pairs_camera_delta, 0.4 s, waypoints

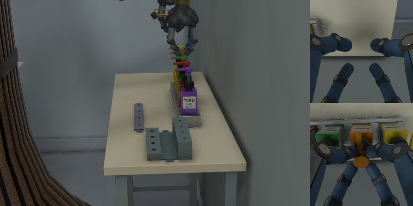R 108 -209 1905, 2 94 34, 71 -25 66, 27, tips 0 -23 179, 23 0 179, 1 23 179, -23 0 179. L 77 -342 2163, 1 94 34, -73 -22 64, 50, tips 0 35 178, 35 0 178, 0 -35 178, -35 1 178. Base. Camera 656, -1 -94 -34

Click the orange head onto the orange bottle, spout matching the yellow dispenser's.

R: position x=-1 y=-9 z=-3 rotation rx=-0.4 ry=+0.0 rz=-0.2 grip=+24 thumb thumb_x=+0 thumb_y=-12 thumb_z=-1 index index_x=+13 index_y=+0 index_z=-1 middle middle_x=-1 middle_y=+13 middle_z=+0 ring ring_x=-12 ring_y=+0 ring_z=-1 | L: position x=+0 y=+0 z=+0 rotation rx=+0.2 ry=+0.0 rz=+0.0 grip=+1 thumb thumb_x=+0 thumb_y=+0 thumb_z=+0 index index_x=+1 index_y=+0 index_z=+0 middle middle_x=+0 middle_y=+0 middle_z=+0 ring ring_x=+0 ring_y=+0 ring_z=+0 | base forward=+1 left=+0 turn_left=+0.0
